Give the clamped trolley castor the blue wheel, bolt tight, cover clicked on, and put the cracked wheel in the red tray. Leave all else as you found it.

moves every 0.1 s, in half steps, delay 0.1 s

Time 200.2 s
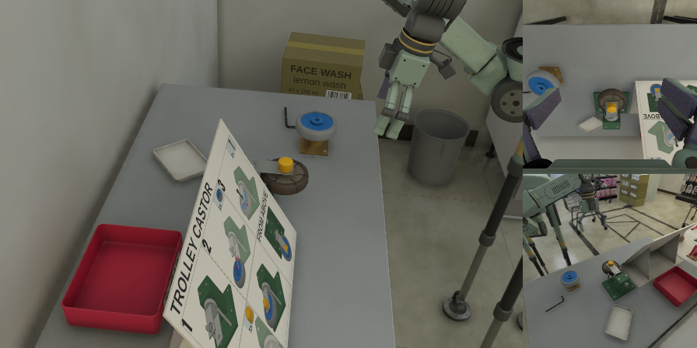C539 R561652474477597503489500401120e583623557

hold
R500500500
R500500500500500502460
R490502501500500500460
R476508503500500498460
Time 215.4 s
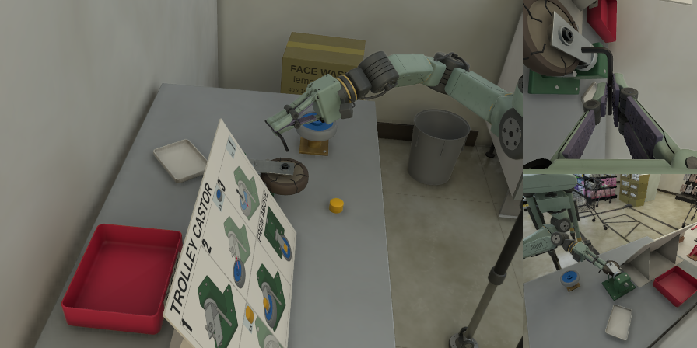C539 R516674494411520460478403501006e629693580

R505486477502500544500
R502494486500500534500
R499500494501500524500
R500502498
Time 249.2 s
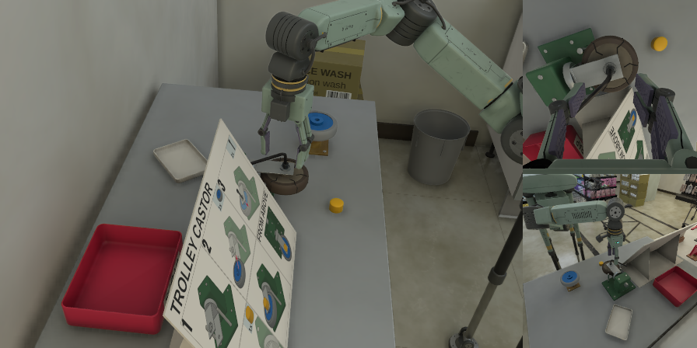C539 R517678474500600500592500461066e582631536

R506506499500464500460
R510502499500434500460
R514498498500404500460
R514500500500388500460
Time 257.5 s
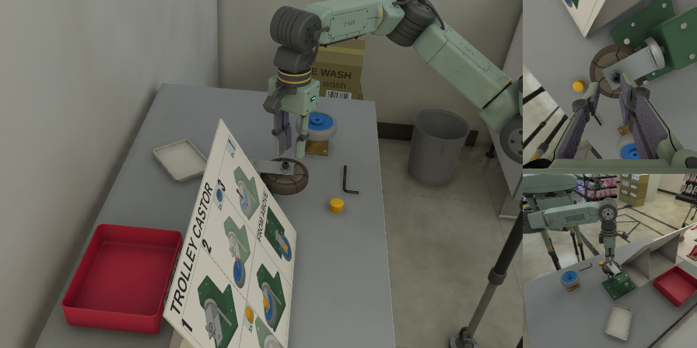C539 R519676477502600498422502562027e582633539

R494506499e494506497
hold
R500500500500500502500
hold
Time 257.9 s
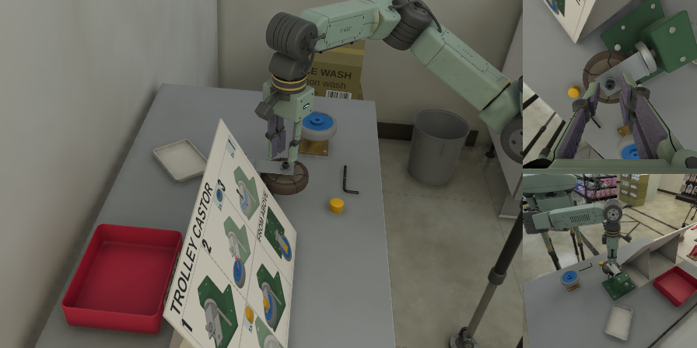C539 R518677477500600500423501563027e582634539

hold
R500516500
R500530500
R500536500
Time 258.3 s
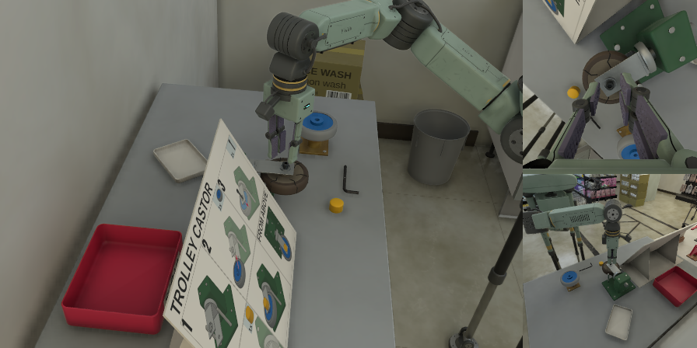C539 R518679477500600500423500563027e582635540

R500526500
R500516500
hold
hold
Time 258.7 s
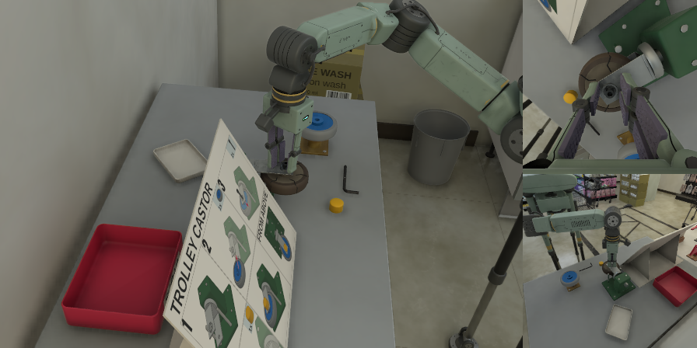C539 R518683477500600500423500563027e581637540

R500500500500500500473
hold
hold
hold
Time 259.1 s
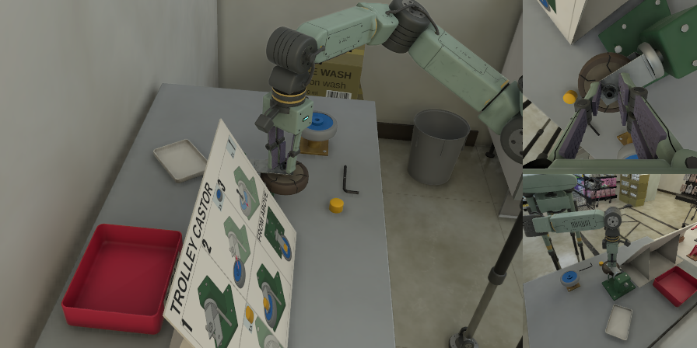C539 R518683477500600500423500563013e581637540

hold
hold
hold
hold
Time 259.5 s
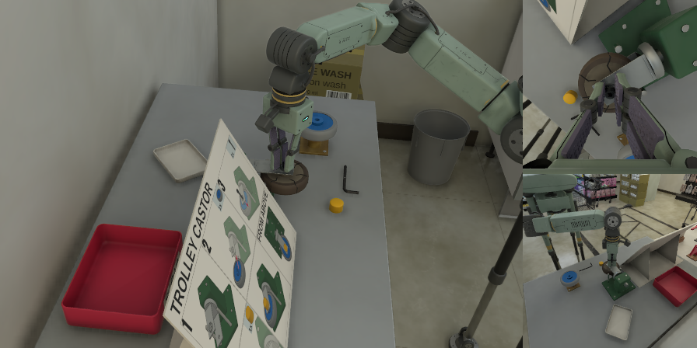C539 R518683477500600500423500563012e581637540

hold
hold
R500498500500482500500
R502498500500460500500
R504496499500436500500
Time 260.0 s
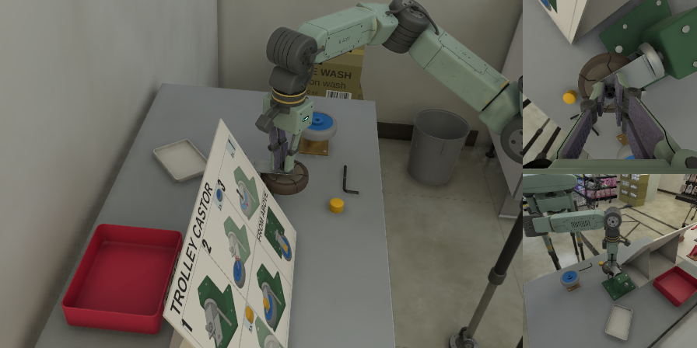C539 R518683477500600500415500552012e581638541

R504494499500420500500
R504494499500410500500
R504494499500408500500
R506494501500408500500
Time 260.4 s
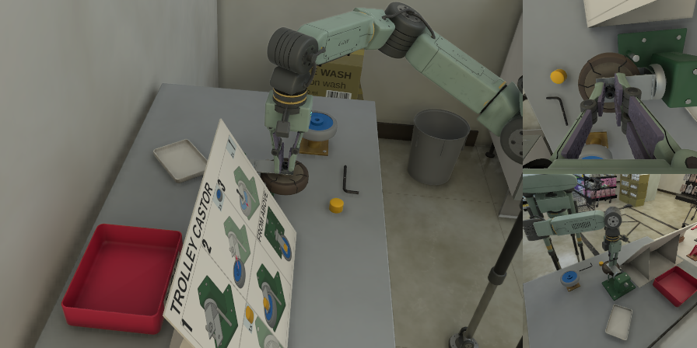C539 R519683477500600500400500494012e579642541

R506500501500410500500
R504502501500426500500
R502502502500446500500
R500500500500472500500
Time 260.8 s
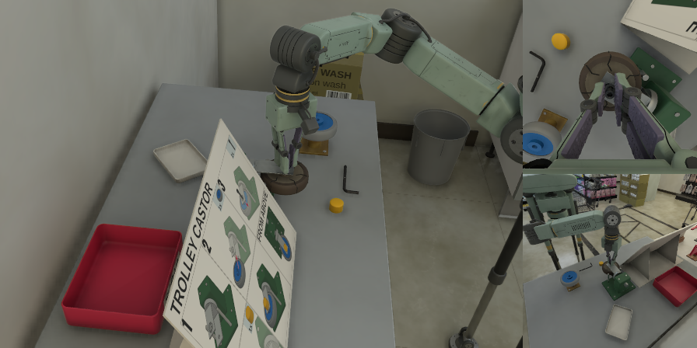C539 R520683477500600500415500447012e579645542

R500500500500490500500
hold
hold
R500480500
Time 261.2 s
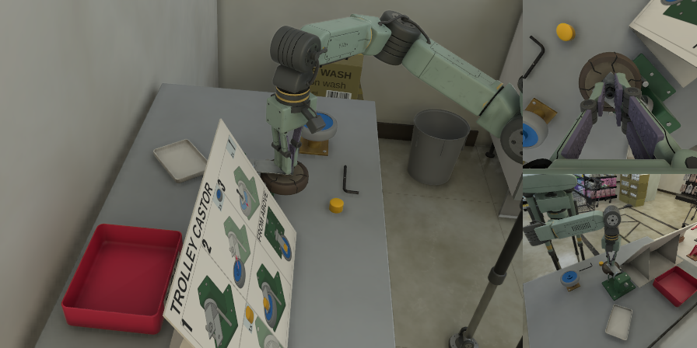C539 R520683477500600500420500440012e578645542

R500462500
R500444500
R500442502500498500500
R503450512499494494500
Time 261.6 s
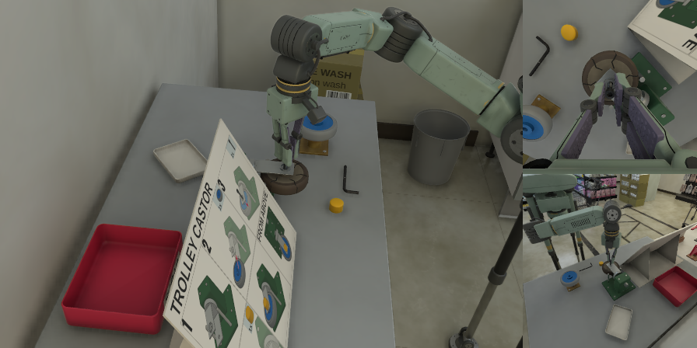C539 R520675477500600500420500440012e579641540

R509468527498488488500
R523492556491476479500e517500524
R534514580482466472500e530508547
R535544588472462469500e534522558
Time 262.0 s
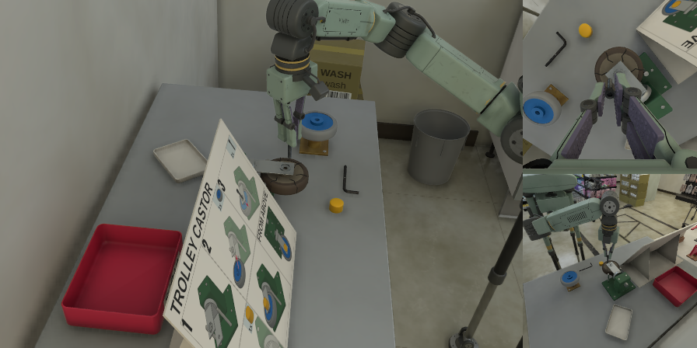C539 R523670485511599497429506430012e582640544

R529570583465464466500e527534553
R514592575465466466500e514536534
R500596564472472471500e499526510
R494586545484480482500e488526500
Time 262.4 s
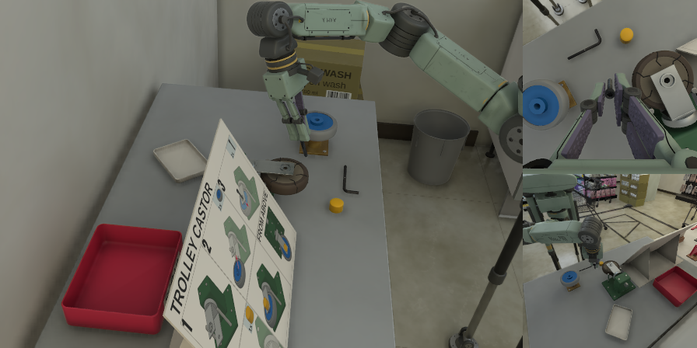C539 R527687504540589479451501413012e585647551

R495564525491488491500e486536502
R497544508498494496500e490536503
R498528502
R494514501502500502500
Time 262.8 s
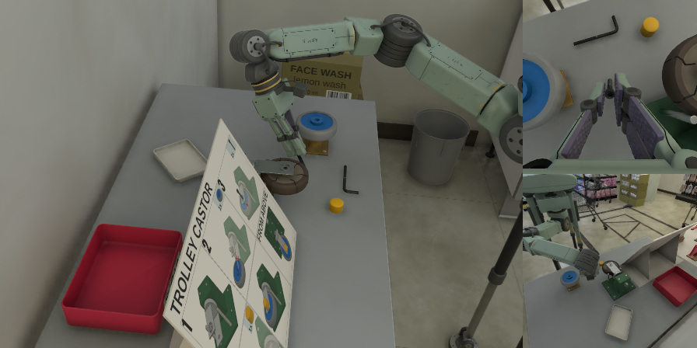C539 R527697507546586478456500410012e583653552

R492508503503500506500
R489510505508500515500
R487518508513500527500
R489522507516500532500
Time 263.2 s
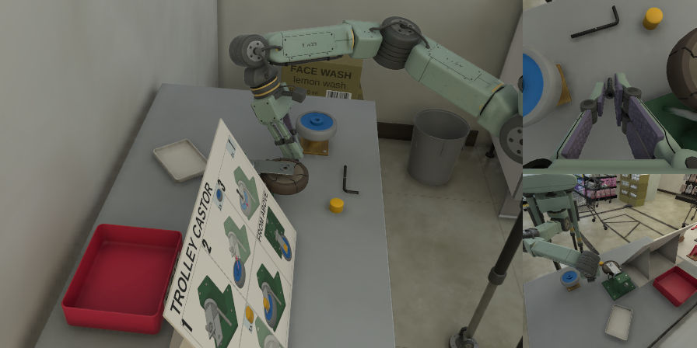C539 R525699508540590481456500410012e585652553

R491526505516500532500
R492526503516500532500
R494526503514500530500
R496522502514500529500
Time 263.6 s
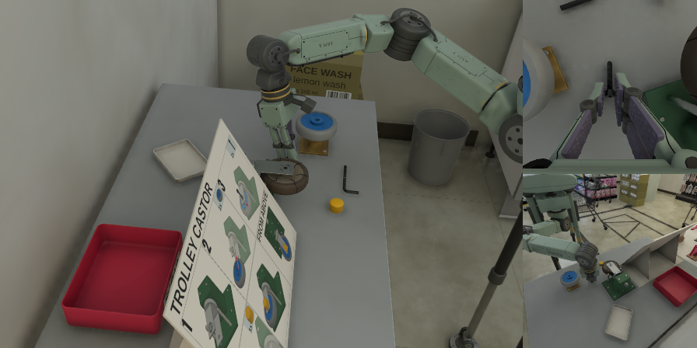C539 R523704509516598492457500410013e591649559

R498522502511500525500
R500518500510500519500
R500514500508502513500
R500508498503500508500
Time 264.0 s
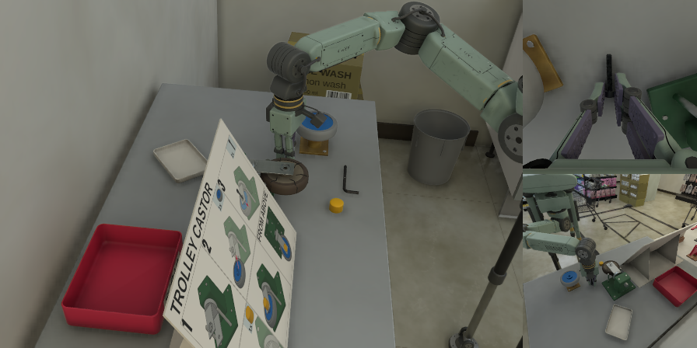C539 R523708509503600499457500410012e595647561

R500504500501500504510
hold
hold
hold
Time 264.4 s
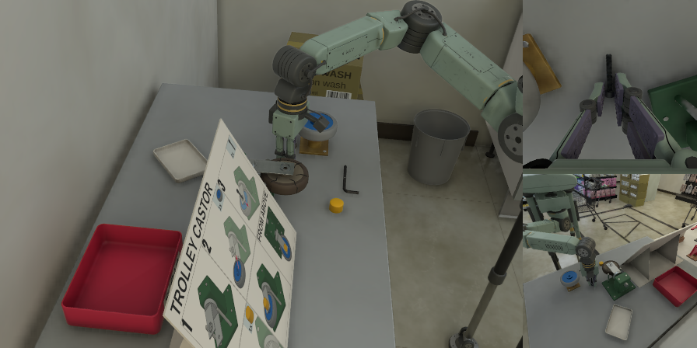C539 R523708509500600500456500410019e596647562

hold
hold
R500482500500500500540
R494464499500498498540
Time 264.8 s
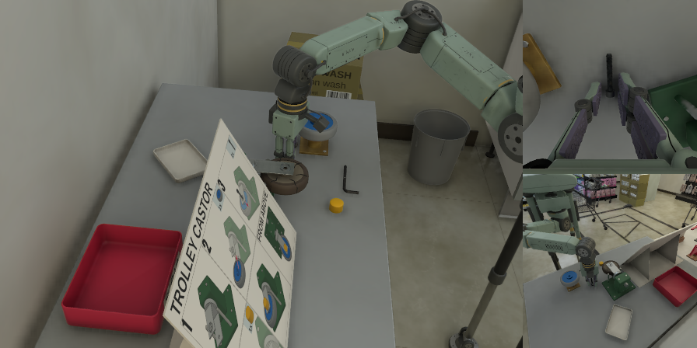C539 R523707509500600500456500410023e596647562

R473440493493492495540
R454424486485486490540
R456410471480482484540
R476410455483478480540
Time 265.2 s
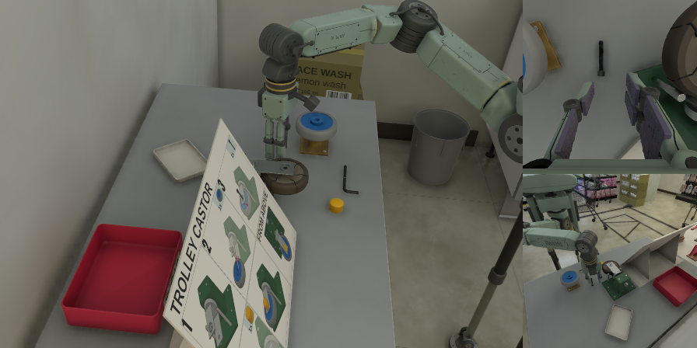C539 R515692506508599491464494407051e589645555

R503418431490474487540
R525440412500474498540e480464456
R530474401509476511540
R518510405517480520538
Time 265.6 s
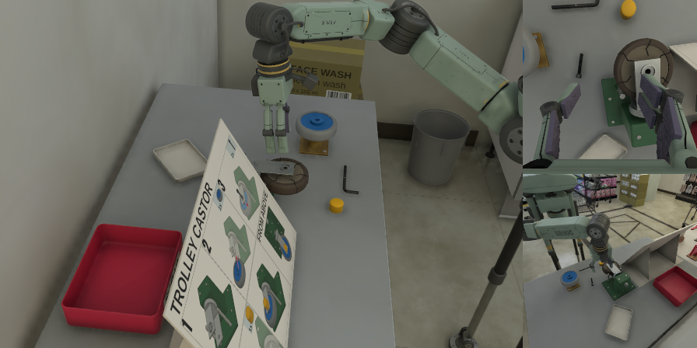C539 R519680489512599492481494402087e584639545

R505530425515484522500
R496530456508490517500
R496520482503496508500
hold
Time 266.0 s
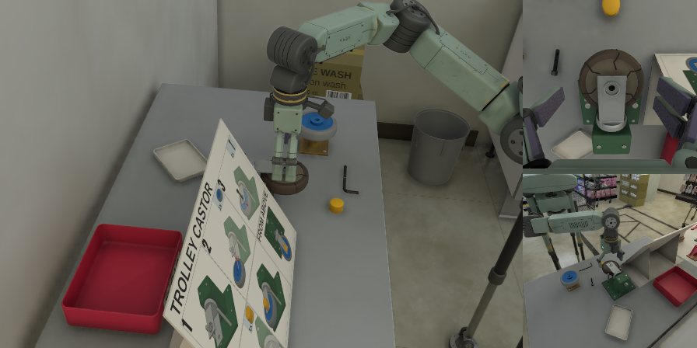C539 R519685478501600500489500401116e582637542

R500502500500500500500
hold
R500502500
R500514500
